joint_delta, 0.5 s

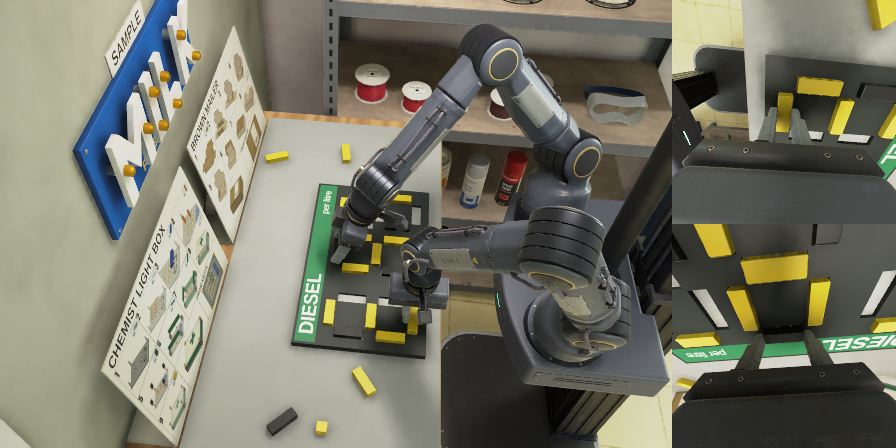R joints -31 48 -6 94 -40 34 56, 534 -11 925, 34 0 -94, 0 100 0, 57. L joints -3 27 12 123 -38 43 -45, 363 149 922, 0 0 -100, 100 1 0, 19. Torso joints 537. Base. Camera 452 813 2008, 7 -63 -77, -99 -11 1

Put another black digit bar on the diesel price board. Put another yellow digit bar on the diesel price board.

R501517494499496485506491 L498521489501483481512491 T499
